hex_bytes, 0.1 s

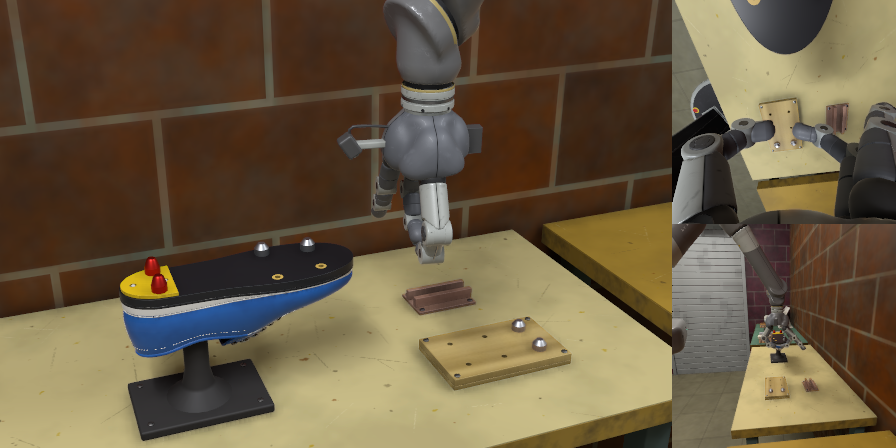R 99 460 959, -1 100 0, -14 0 99, 21, tips 0 -23 158, 30 116 165, 0 21 160, -30 124 157. Base. Camera 626, 0 41 91, 100 1 0

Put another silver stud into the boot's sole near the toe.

6EB7ED8757FF804840DD2800800800800800800800800800800800800800800800
